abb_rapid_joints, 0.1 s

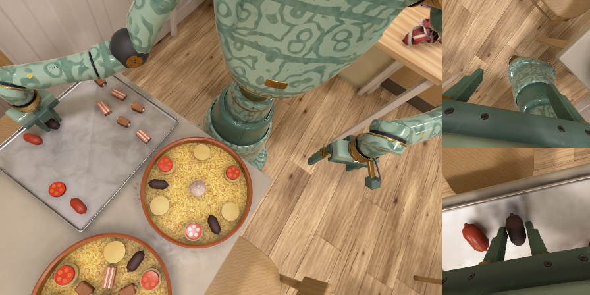R joints 19 22 60 62 144 107 20, 271 -634 770, 1 0 -100, -89 45 -1, 33. L joints 32 52 -59 128 87 -114 103, 301 217 890, 0 -1 -100, 0 -100 1, 110. Torso joints 401. Base. Camera 554 -181 1518, -36 10 -93, -12 98 15
T_ROB_R: MoveAbsJ [19.4,21.8,60.0,62.4,143.5,107.4,20.1], vmax, fine, tool0;
T_ROB_R: g_MoveTo 33.4;
T_ROB_L: MoveAbsJ [32.5,51.7,-59.5,128.4,87.4,-114.1,102.8], vmax, fine, tool0;
T_ROB_L: g_MoveTo 110.0;
Set_torso [400.9];
Set_base [0.0,0.0,0.0];

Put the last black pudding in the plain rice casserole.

T_ROB_R: MoveAbsJ [19.5,21.9,60.0,62.2,143.5,107.3,20.2], vmax, fine, tool0;
T_ROB_R: g_MoveTo 30.4;
Set_base [0.2,0.1,0.0];
